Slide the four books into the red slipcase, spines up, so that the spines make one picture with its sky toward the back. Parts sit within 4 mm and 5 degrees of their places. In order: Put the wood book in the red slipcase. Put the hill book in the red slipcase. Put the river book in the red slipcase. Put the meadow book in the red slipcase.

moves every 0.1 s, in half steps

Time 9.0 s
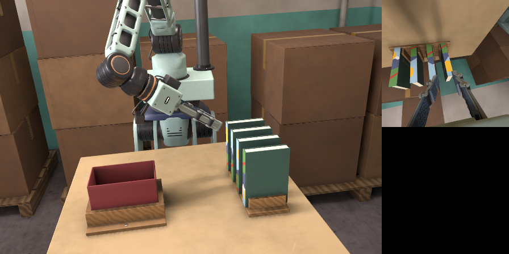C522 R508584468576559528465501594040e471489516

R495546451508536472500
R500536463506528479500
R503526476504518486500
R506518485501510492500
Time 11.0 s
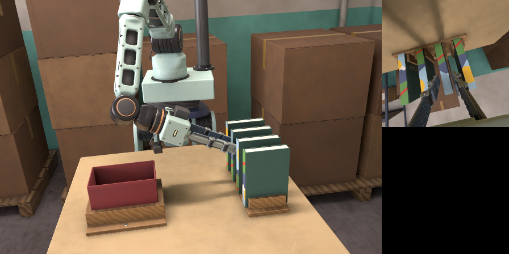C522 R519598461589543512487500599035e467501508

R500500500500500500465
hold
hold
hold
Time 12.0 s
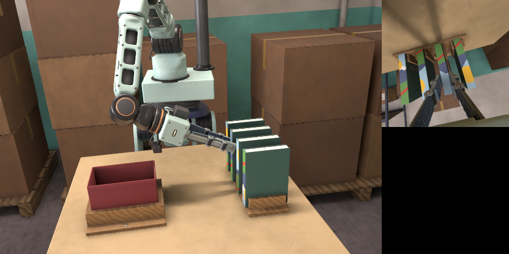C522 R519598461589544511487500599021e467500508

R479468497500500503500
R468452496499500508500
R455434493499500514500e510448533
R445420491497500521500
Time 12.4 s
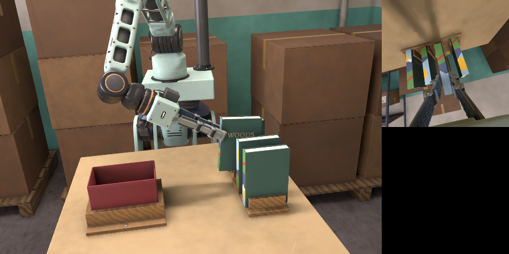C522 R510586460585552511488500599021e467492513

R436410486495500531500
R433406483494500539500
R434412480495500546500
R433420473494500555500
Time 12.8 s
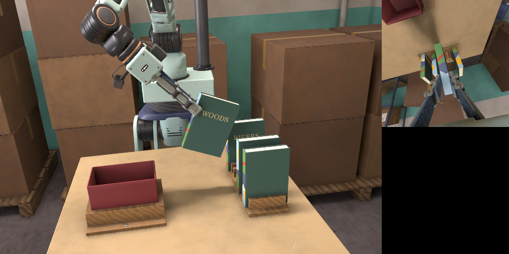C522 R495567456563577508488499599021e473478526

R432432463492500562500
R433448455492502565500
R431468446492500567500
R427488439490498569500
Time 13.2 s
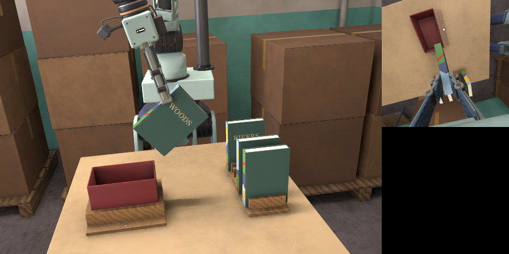C522 R480556446517599503488499599021e483475529

R430508436491498563500
R433520436491498560500
R443530446493498551500
R457532455494498539500
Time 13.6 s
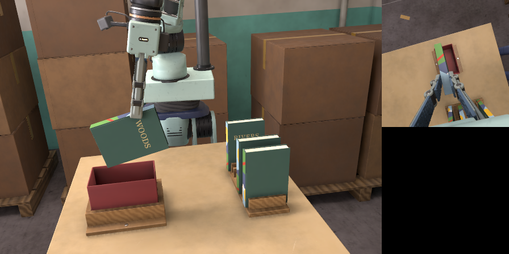C522 R466561434476597498488499599021e493483522

R470532471495498525500
R482530481496498514500
R491524492498498507500
R497516497
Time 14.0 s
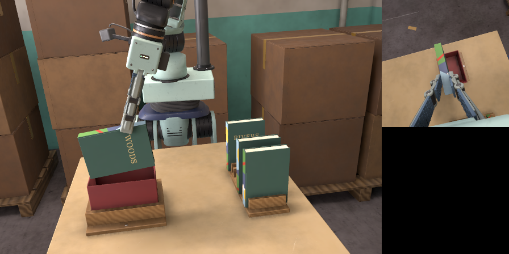C522 R462566430466594496487500599021e496487519

R500508500
R500504500
hold
R501500502
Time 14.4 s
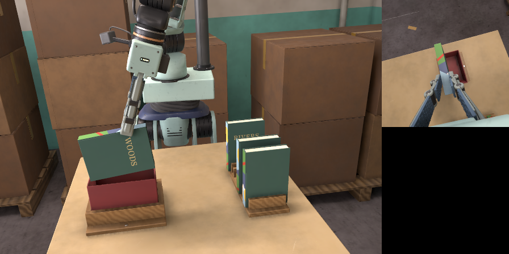C522 R462567430467594496486500599021e496487519

hold
hold
R517502504500502503500
R531504505
R525506505
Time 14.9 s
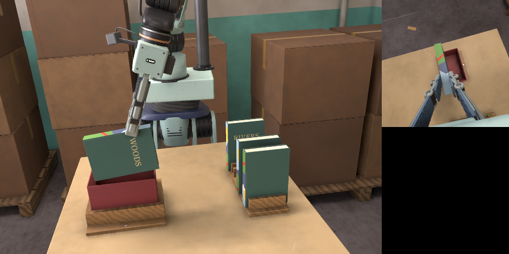C522 R466568431465594496487500599021e499488519

R507506502
R498510501
R500514500
R497512500
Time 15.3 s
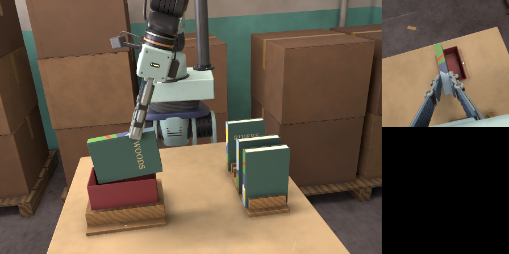C522 R466571431466594496487500599021e499488519

R492508499
R494508500500500503500
R503512500
R508520501499500508500
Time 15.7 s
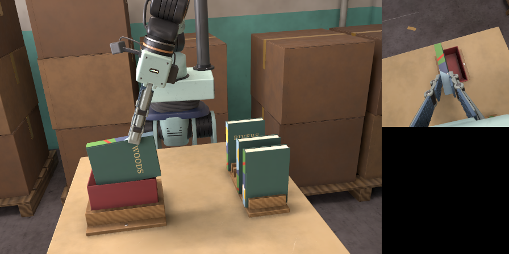C522 R466573431465593496487500599021e500489519

R511528501498500510500
R514546501499500508500
R516564500502500506500
R520580499504500502500
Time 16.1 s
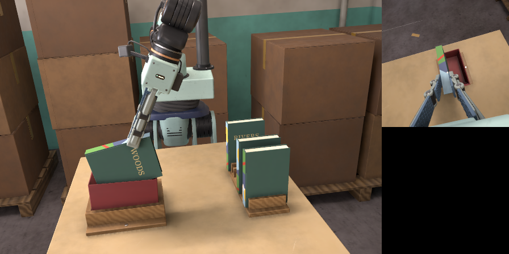C522 R465576431455589494488501599022e504491518

R526592499
R528594499
R531588500
R526582499
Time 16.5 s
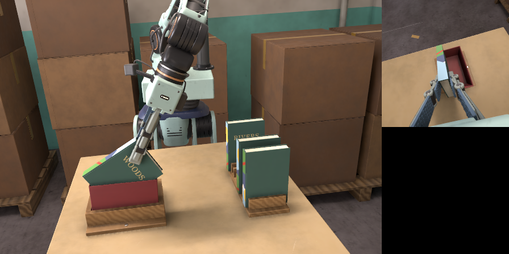C522 R465586430454588494488500599022e506496515

R521572498
R514554498
hold
R512546498
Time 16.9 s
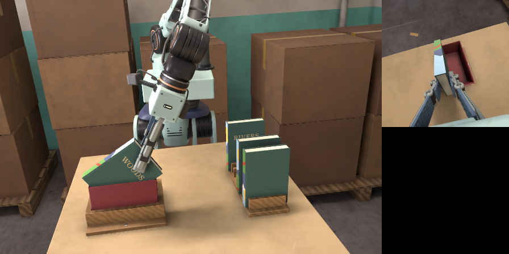C522 R467590430455589494487500599022e507498515

hold
hold
R509538498
R509532498
R509518498
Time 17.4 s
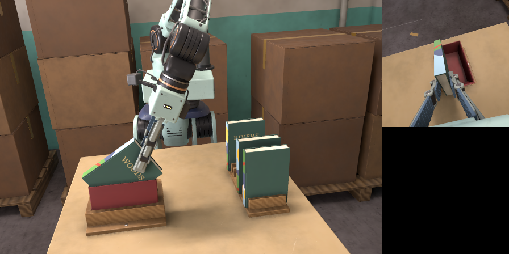C522 R467590430455589495488500599021e507498515

R510502499
R510482499
R507460499
R500440500
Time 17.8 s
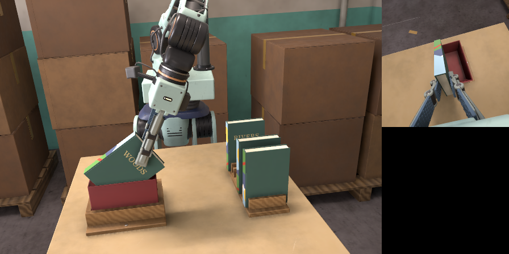C522 R468584430458591495487499599021e505495516

R498436501
R500442500
R500452500
R500464500
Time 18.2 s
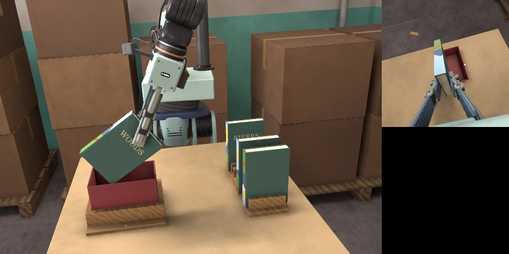C522 R468574430458591495487499599021e504491518

R500476500
R500488500
R500496500
hold
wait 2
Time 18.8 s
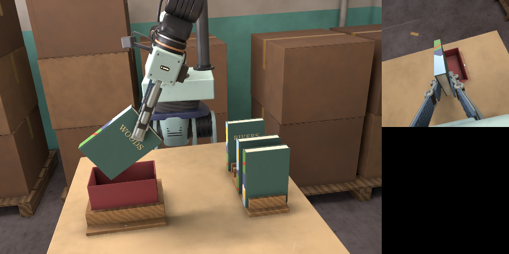C522 R468570430458591495487499599021e503490519

hold
R496494508500500503500
R491488518498500504500
R487482534496498508500
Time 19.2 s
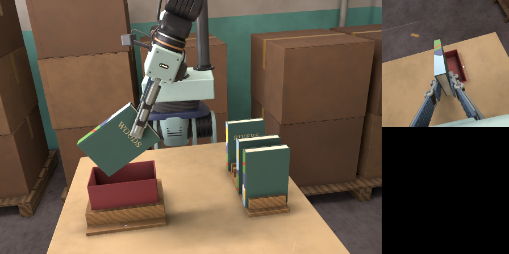C522 R467569432456590494487500599021e504488521

R482484552498498513500
R474494572498500520500
R468508582498500525500
R467530588496496529500
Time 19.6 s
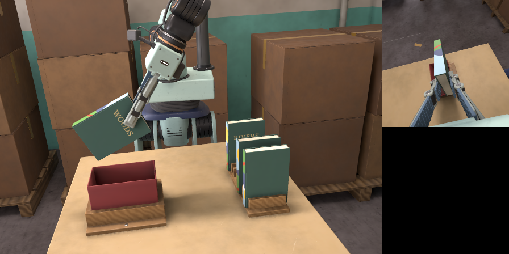C522 R461570448443582491485500599021e510480533

R467550588494494534500e565496555
R469568581493490532500e579520541
R473582570495486531500
R474592559493482529500
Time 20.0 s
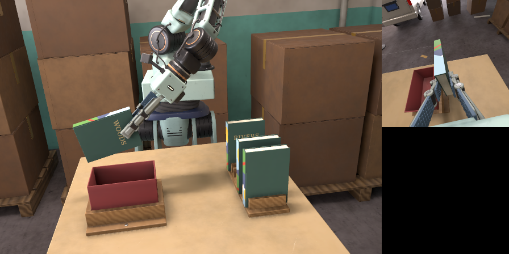C522 R455583464429568483477501597021e526483542

R476598549494482526500
R480588538494484521500
R481580530494486518500
R485566523496490514500
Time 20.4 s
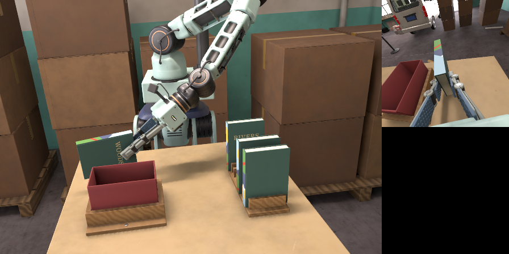C522 R451605473422554469463500593021e548507544

R487554516496494508500
R492538509
R498526504
R501518502501500502500
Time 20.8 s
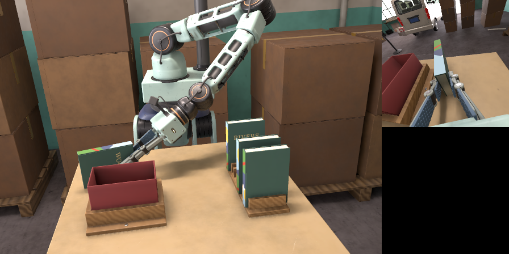C522 R449613474421552467462501592021e554521545

R501512502
R500508500
R500506500
hold
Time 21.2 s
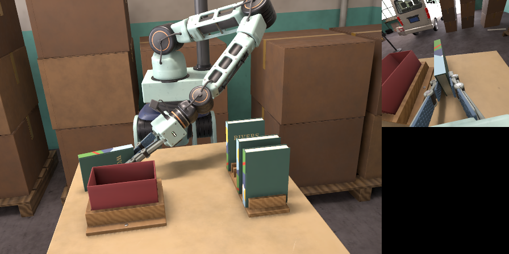C522 R449615474421552467462500592021e554523544

hold
R500502500500500500522
hold
hold
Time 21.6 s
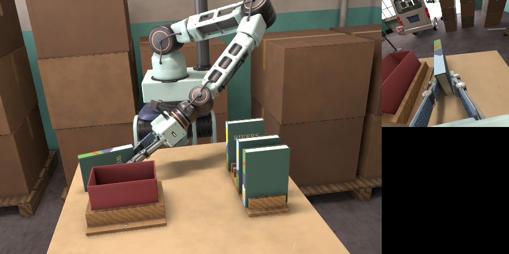C522 R449615474421552467462500592033e554523544

hold
hold
hold
R500498500
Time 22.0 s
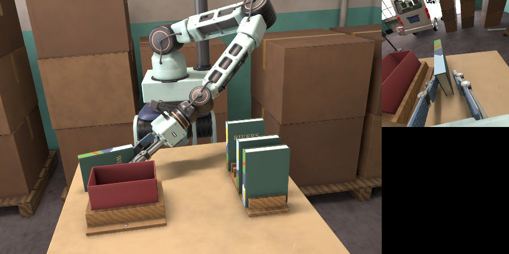C522 R449615474421552467462500592044e555524544

R500494500502500496500
R499490498504500492500
R496480498506500485500
R496472498509500479500
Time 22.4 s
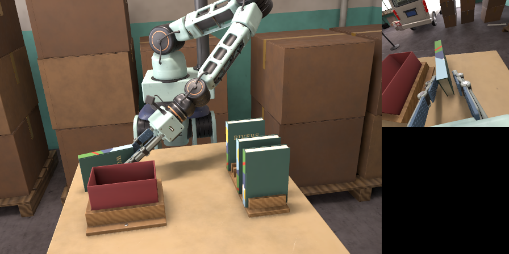C522 R449612474426559469462500592044e550515542

R496466498511500473500
R495462497514502470500
R495460497515502469500
R495460497514500467500
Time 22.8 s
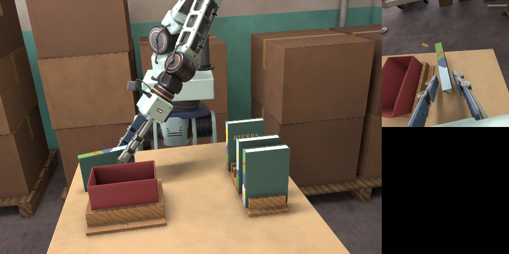C522 R448604474441578476462500593044e525486537

R495460497513500468500
R496460495512502471500
R496466495511502475500
R497476497507500481500
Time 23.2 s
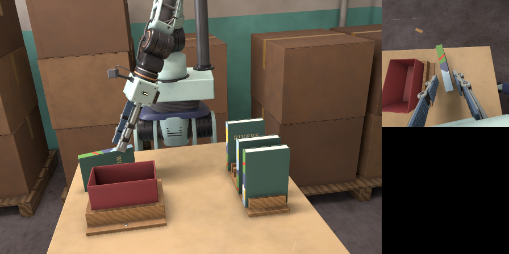C522 R447596473458589483463500593044e496469541

R500488500504500489500
hold
hold
hold
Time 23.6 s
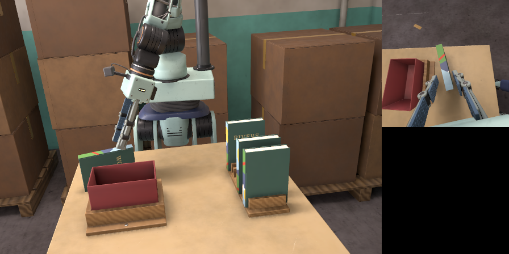C522 R447595473461591484463500593043e492468542

R497506500500500500492
R497512500500500500490
R494516500
R494518500
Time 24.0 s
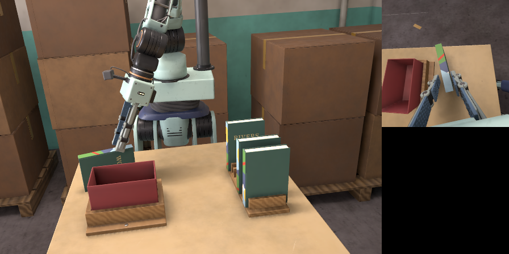C522 R446597473461591484463500593034e492469540

R494516500
R494514500498498501500
hold
hold
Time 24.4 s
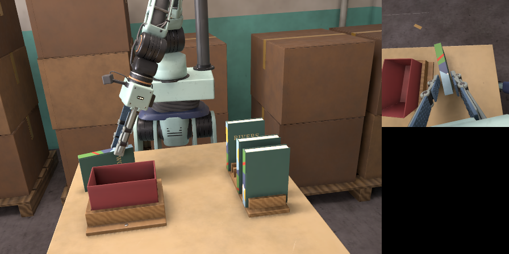C522 R445600473461590483462500592034e493470538

hold
R502500499500500500466
hold
hold
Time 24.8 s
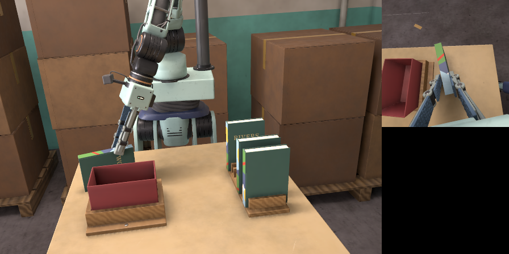C522 R445600473461590483462500592022e493470538

hold
hold
hold
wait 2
R500494500500504500500
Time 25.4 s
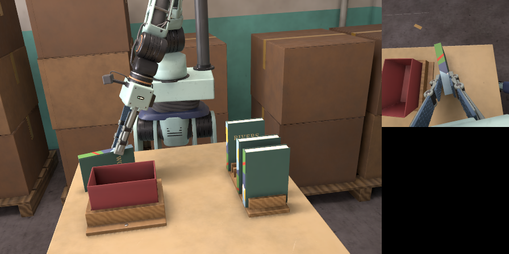C522 R445600473461590484462500593021e493470538

R502484499500510500500
R505468493500520500500
R508454488502528499500e495494510
R516434479500536497500
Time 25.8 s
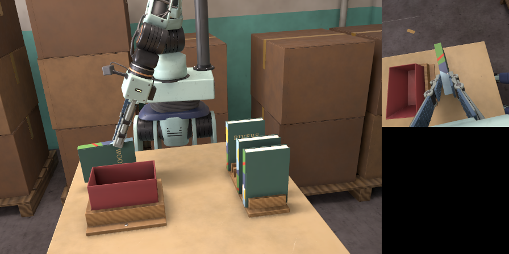C522 R447592471459591492479499598021e492469539

R520418468499542496500
R528410453499534496500
R529410439499524496500
R532422426497508497500
